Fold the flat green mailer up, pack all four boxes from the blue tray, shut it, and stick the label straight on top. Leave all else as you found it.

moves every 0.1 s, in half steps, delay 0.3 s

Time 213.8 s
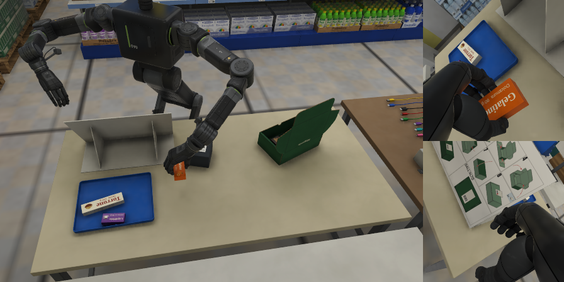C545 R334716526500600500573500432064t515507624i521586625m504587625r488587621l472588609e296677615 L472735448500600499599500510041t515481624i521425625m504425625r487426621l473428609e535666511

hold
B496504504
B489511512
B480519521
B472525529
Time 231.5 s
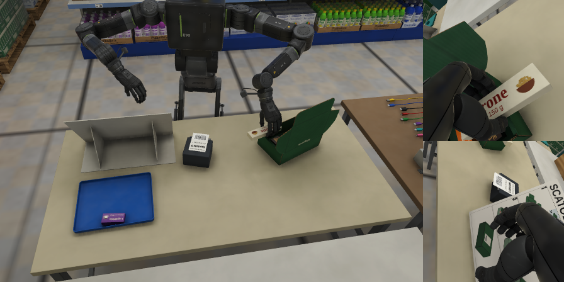C545 R423716536500600500593500463064t515507624i521586625m504587625r488587621l472588609e358677605 L574735508500600500454500589037t515479624i521427625m504427625r487427621l472430610e614661591

B488510512
hold
hold
hold
hold
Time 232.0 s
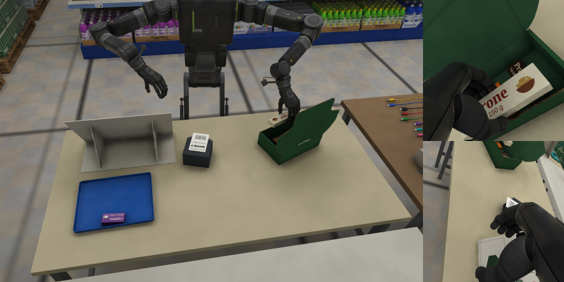C545 R440716543500600500596500470064t515507624i521586625m504587625r488587621l472588609e368677606 L593735526500600500447500585037t515479624i521427625m504427625r487427621l472430610e625661608

hold
hold
hold
hold
hold
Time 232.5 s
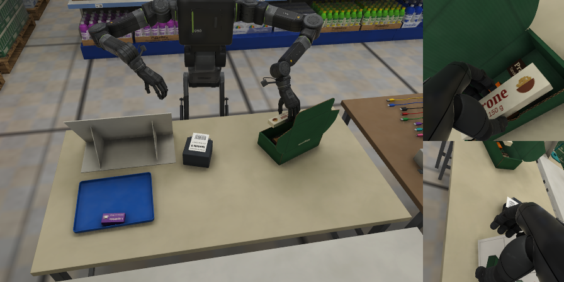C545 R440716542500600500595500470064t515507624i521586625m504587625r488587621l472588609e367677606 L592735525500600500448500585037t515479624i521427625m504427625r487427621l472430610e624661608

L518502466
L539512435
L541536431
L531560447
L518580472e476532468
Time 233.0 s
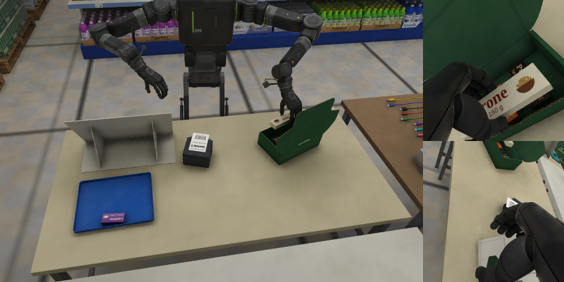C545 R440716542500600500595500470064t515507624i521586625m504587625r488587621l472588609e367677606 L597736519500600500448500585037t515479624i521427625m504427625r487427621l472430610e623662604

L506586492e478534474
L500564503
L500532503
L498508501
hold
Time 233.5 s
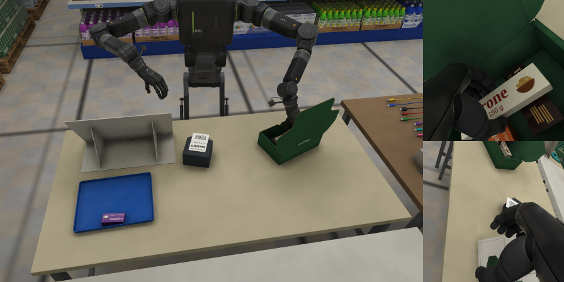C545 R440716542500600500595500470064t515507624i521586625m504587625r488587621l472588609e367677606 L601755512500600501448499585037t515479624i521427625m504427625r487427621l472430610e617670597

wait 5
L498496501
hold
hold
hold
Lt499490498i500505499m500502499r500501500l500501500
L500486503t501500500i500501500m500501500r500501500l500500501
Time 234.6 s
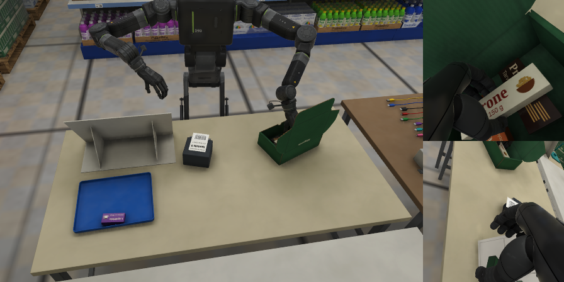C545 R440716542500600500595500470064t515507624i521586625m504587625r488587621l472588609e367677606 L601756512500600500448500585037t515479624i521427625m504427625r487427621l472430610e617671597

L500448503t500501500i500499500m500499500r500499500l500499500
L501410504t500501500i500498500m500498500r500498500l500498500
L496412514500508500500t500501500i500497500m500497500r500497500l500497499
L497436524500518500500t500504500i500496500m500495500r500495500l500493500
L497466524500530500500t500510500i500491500m500491500r500490500l501487500e522478531
L498482520500536500500t500514500i500486500m500487500r500486500l501485500
L497490518500538500500t500517500i500483500m500484500r500483500l501486497
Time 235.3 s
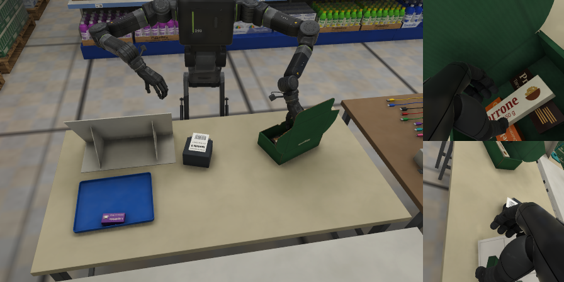C545 R440716542500600500595500470064t515507624i521586625m504587625r488587621l472588609e367677606 L600741513500600500451500587043t515481624i521424625m504424625r487425621l472427610e622664603

L497492518500538500500t500517500i500483500m500483500r500483500l500487496
L495492522501538502500t500516499i500485499m500483500r500486500l499487495
L497494524501538502500m500489500l499490496
L497494524500540500500t500505499r500494500l499494497
L495496525500540500500l500497498
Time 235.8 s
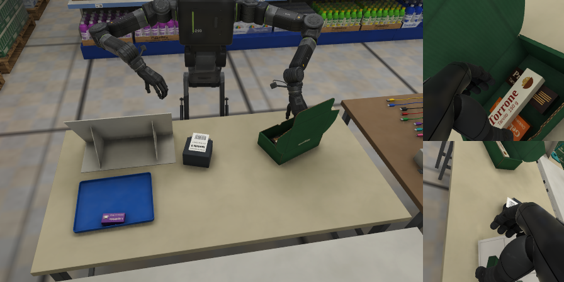C545 R440716542500600500595500470064t515507624i521586625m504587625r488587621l472588609e367677606 L600737518501600500481500598088t515504625i521400626m504402626r487402622l473404607e626661611

L495496525500538500500
L495496525500538500500
L497496524500538500500
L497496524500538500500
L497498524500538500500
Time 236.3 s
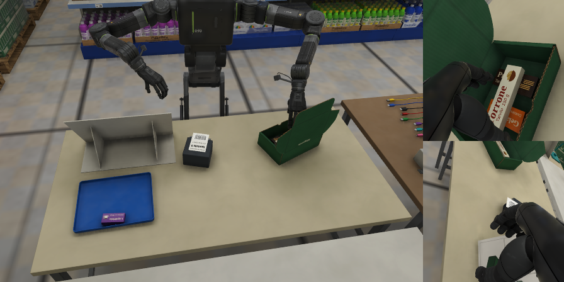C545 R440716542500600500595500470064t515507624i521586625m504587625r488587621l472588609e367677606 L599737524500600500517500599096t515512623i521396625m504394626r487393622l473399604e629661617

L495498525500540500500
L496496527500540500500
L497496524500536500500e502496506
L496496514500524500500e500496500
hold
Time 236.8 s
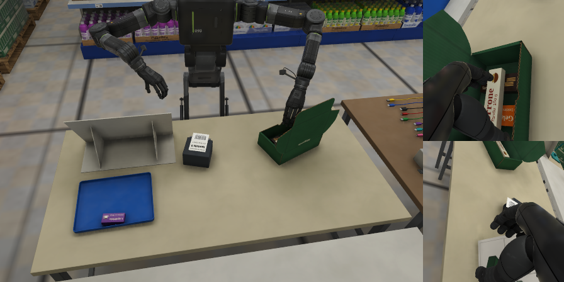C545 R440716542500600500595500470064t515507624i521586625m504587625r488587621l472588609e367677606 L597736531500600500550500587096t515512623i521396625m504394626r487393622l473399604e630662621

hold
hold
hold
hold
L501500502
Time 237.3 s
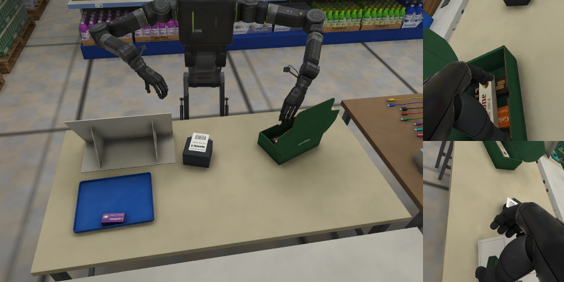C545 R440716542500600500595500470064t515507624i521586625m504587625r488587621l472588609e367677606 L597736533500600500561500579096t515512623i521396625m504394626r487393622l473399604e630661621

hold
hold
L498498501
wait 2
B504498494
B510494485
B518490473
B525486463
B533482453
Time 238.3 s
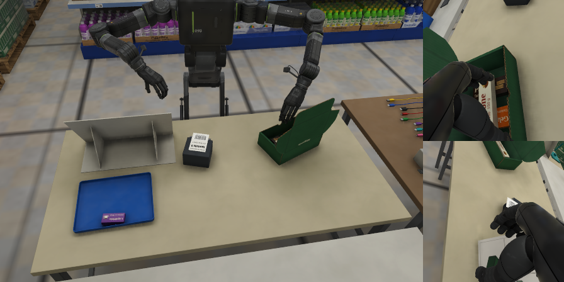C545 R439716543500600500595500469064t515507624i521586625m504587625r488587621l472588609e366677606 L596736532500600499562500578096t515512623i521396625m504394626r487393622l473399604e629661617

B538479444
B542476437
B546472430
B550470425
B553468420
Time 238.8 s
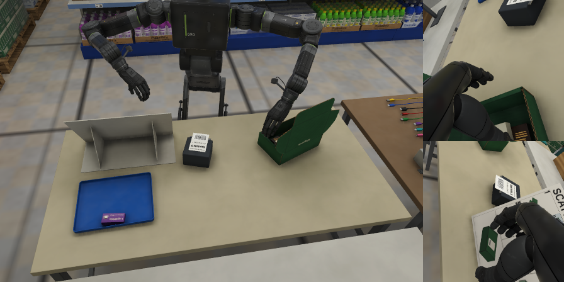C545 R413716537500600500589500454064t515507624i521586625m504587625r488587621l472588609e351677613 L566736500500600500574500567096t515512623i521396625m504394626r487393622l473399604e611661575

B553468420
B553467419
B552468420
B551470423
B548472428
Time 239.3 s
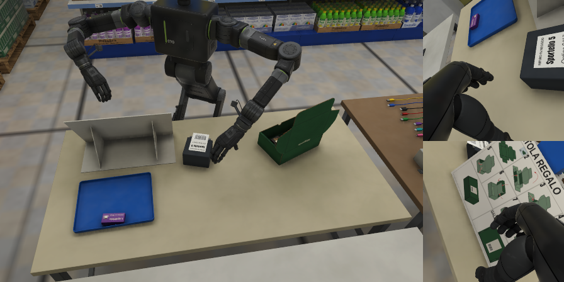C545 R369716537500600500572500431064t515507624i521586625m504587625r488587621l472588609e330677629 L506736459500600500590500543096t515512623i521396625m504394626r487393622l473399604e569661518

B543474434
B539477441
B533481451
B527485460
B519489471
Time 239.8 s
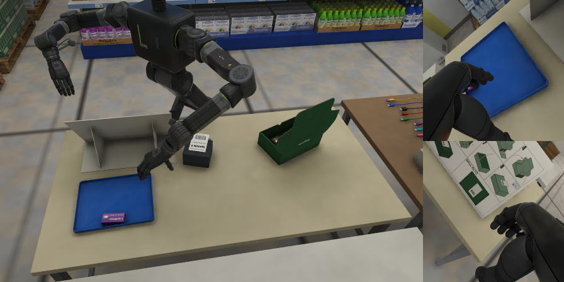C545 R329717550500600500551500414064t515507624i521586625m504587625r488587621l472588609e317677647 L440736438500600500598500518096t515512623i521396625m504394626r487393622l473399604e520661480

B513493481
B505497492
hold
hold
hold
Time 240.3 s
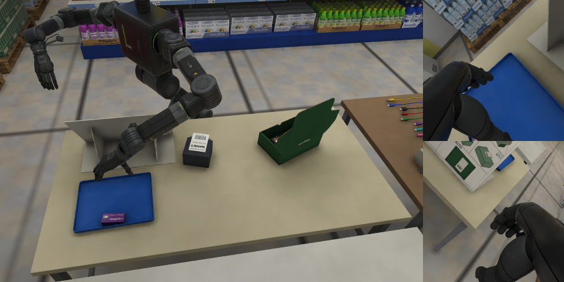C545 R313716559500600500541500409064t515507624i521586625m504587625r488587621l472588609e313677655 L410736435500600500600500506096t515512623i521396625m504394626r487393622l473399604e499661469

hold
hold
hold
hold
hold
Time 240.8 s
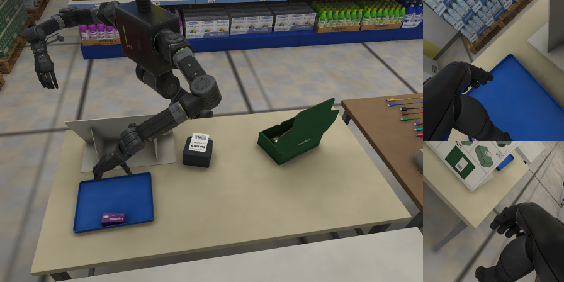C545 R313716559500600500541500409064t515507624i521586625m504587625r488587621l472588609e313677655 L411736435500600500600500507096t515512623i521396625m504394626r487393622l473399604e499661469

L503504461
L505512420500498500500
L505516398
L505516398
L505516398500498500500
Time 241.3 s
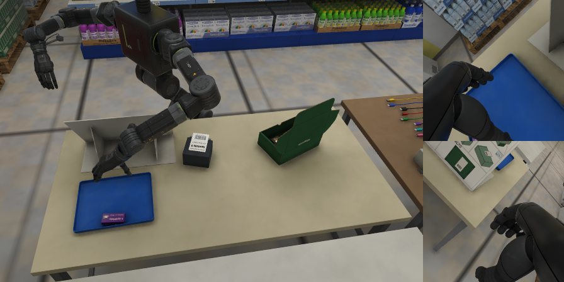C545 R313716559500600500541500409064t515507624i521586625m504587625r488587621l472588609e313677655 L411737429500600500600500507096t515512623i521396625m504394626r487393622l473399604e495663467

L506514405
L504506444
L503500479
hold
hold
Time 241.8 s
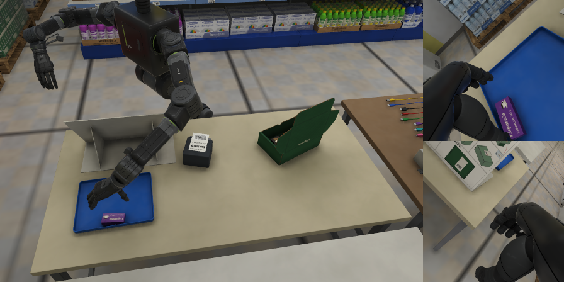C545 R313716559500600500541500409064t515507624i521586625m504587625r488587621l472588609e313677655 L413741404500600501600500508096t515512623i521396625m504394626r487393622l473399604e478670463

hold
hold
L498496501
hold
hold
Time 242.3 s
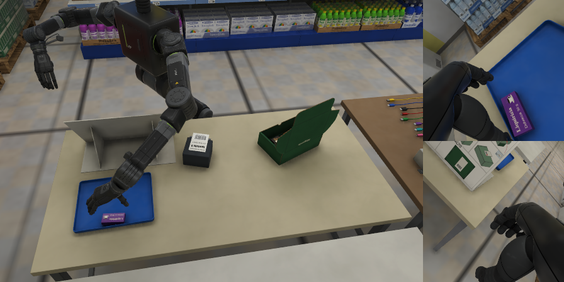C545 R313716559500600500541500409064t515507624i521586625m504587625r488587621l472588609e313677655 L413742403500600500600500508096t515512623i521396625m504394626r487393622l473399604e478670463

hold
L498526501500502500500
L496554501
L494568502500502500500e464536501
L496564501e464534504
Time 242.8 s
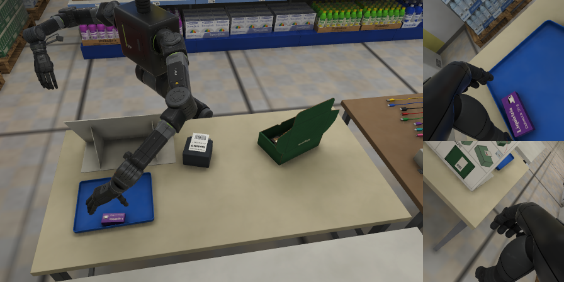C545 R313716559500600500541500409064t515507624i521586625m504587625r488587621l472588609e313677655 L413743403500600500600500508096t515512623i521396625m504394626r487393622l473399604e477671463

L498556501
L503546503
L503532503
L501520502
L500508500
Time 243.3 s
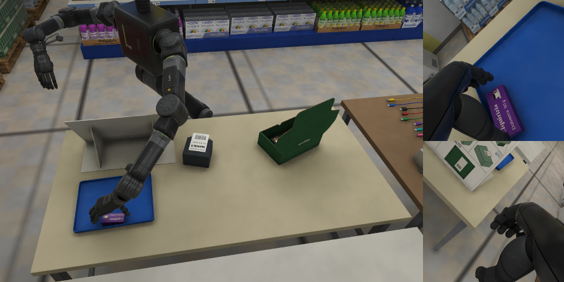C545 R313716559500600500541500409064t515507624i521586625m504587625r488587621l472588609e313677655 L412759403500600501600500507096t515512623i521396625m504394626r487393622l473399604e468680464

hold
hold
L501496502
Lt500498501i500502501m500503500r500503500l499503502
Lt500493501i500508500m500508499r500508500l499505503
Lt500489501i500511500m500511500r500511500
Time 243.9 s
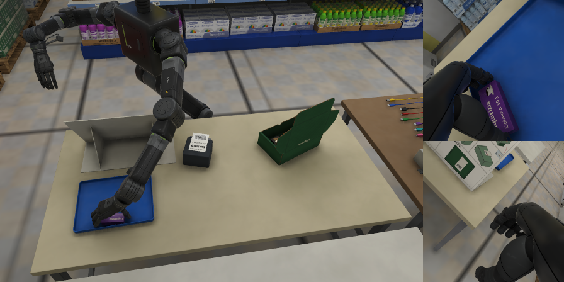C545 R313716559500600500541500409064t515507624i521586625m504587625r488587621l472588609e313677655 L412763403500600500600500507096t515512623i521396625m504394626r487393622l473399604e466683465

Lt500487501i500509500m500512500r500511500l500504502
Lt500495502i500498501m500499501r500504500l501500500
Lt500489502i500503502m500498500l500499500
Lt500483502i500509502m500502500
Li500512501m500503500r501503500
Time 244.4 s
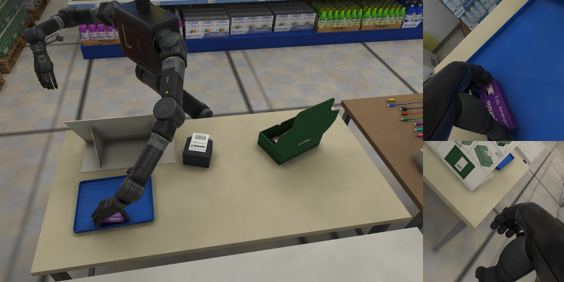C545 R313716559500600500541500409064t515507624i521586625m504587625r488587621l472588609e313677655 L412762403500600500600500507084t515503625i521404626m504404626r487406622l472405607e466683465

Lt500485501i500513501m500504500r501504500
hold
Lr500504500l500501500
Li499511501
Lt501484501
L501490502r501500500
L501460502
L500422503500502500500
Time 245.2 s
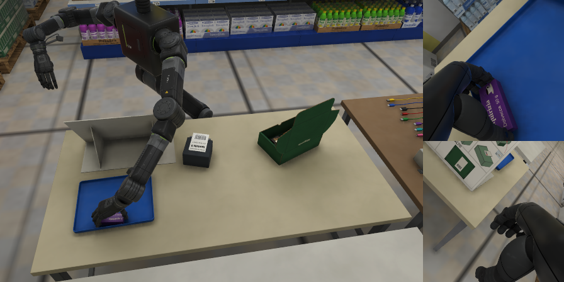C545 R313716559500600500541500409064t515507624i521586625m504587625r488587621l472588609e313677655 L412763403500600500600500507081t515500626i521405626m504404625r487408622l472406607e466683465

L499400511500508500500r500502500
L495396522500516500500
L489414549500522500500
L480436578500526500500t500485501r501500500
L475462600500528500500e546468505
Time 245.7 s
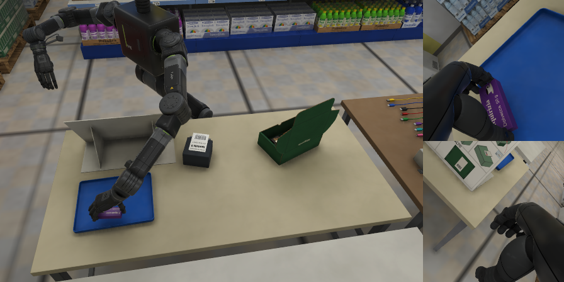C545 R313716559500600500541500409064t515507624i521586625m504587625r488587621l472588609e313677655 L412747404500600500600500503081t515500626i521405626m504404625r487407621l472406607e476672463

L473478610500526500500e539474506
L471488614501526502500t501484501i499512501m500504501r501504501
L473490607503524500500
L482492568503516500500
L494496526
